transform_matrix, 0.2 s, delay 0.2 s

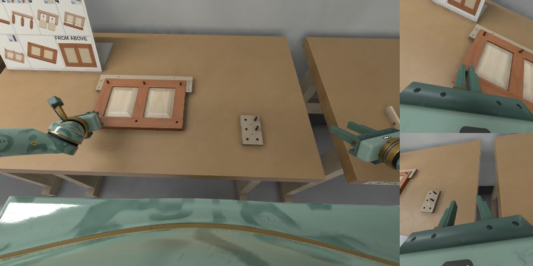R 367 -398 1006, 78 22 -58, 26 -97 -1, 46. L 453 391 916, 76 21 -62, 27 -96 0, 7. Base. Camera 97 1 1470, 47 1 -88, 2 -100 0
right matrix: 0.563 0.259 0.785 0.367 0.144 -0.966 0.215 -0.398 0.814 -0.008 -0.581 1.006; gripper: 0.046
left matrix: 0.597 0.269 0.755 0.453 0.166 -0.963 0.211 0.391 0.784 0.000 -0.620 0.916; gripper: 0.007
base: 0.000 0.000 0.000

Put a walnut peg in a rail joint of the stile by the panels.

left matrix: 0.597 0.269 0.755 0.453 0.167 -0.963 0.211 0.391 0.784 0.000 -0.620 0.911; gripper: 0.000
